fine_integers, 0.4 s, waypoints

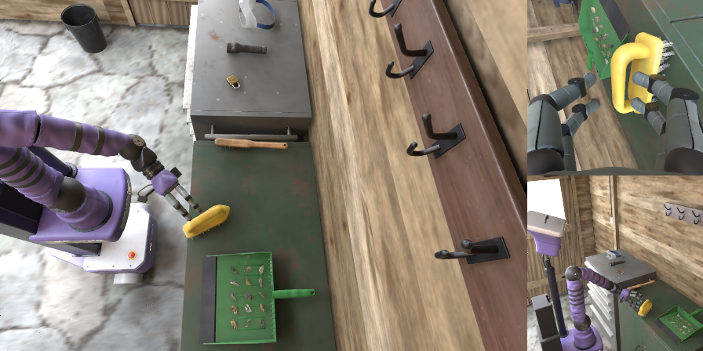R 471 -78 95, 64 -64 -43, -22 38 -90, 42, tips 18 -29 147, 18 28 147, -18 28 147, -18 -28 147. Camera 603 -328 950, 10 39 -91, 100 -4 9
47056,-7762,9531,-7726,21907,-13225,4160,1842,-2928,14668,1842,2832,14688,-1842,2831,14688,-1842,-2837,14688

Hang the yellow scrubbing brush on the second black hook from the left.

49090,-9583,8374,-7734,21893,-13222,4197,1842,-2926,14673,1842,2911,14720,-1842,2911,14720,-1842,-2915,14720
